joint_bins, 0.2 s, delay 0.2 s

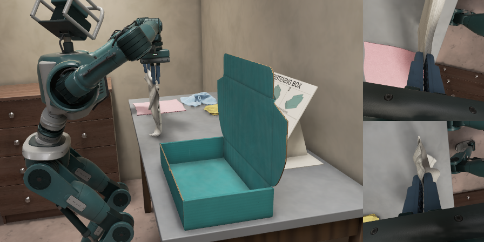R joints 125 37 -95 112 -57 95 -16, 355 -118 247, -1 0 -100, -100 -1 1, 4. L joints 118 48 -85 116 118 -104 -17, 352 175 249, 1 0 -100, -100 -1 -1, 4. Torso joints 273. Base. Camera 187 -1486 497, 18 94 -29, 98 -20 -4

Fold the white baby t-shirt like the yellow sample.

120 126 124 122 119 124 122 12 120 126 124 122 117 133 121 0 128 128 128 128
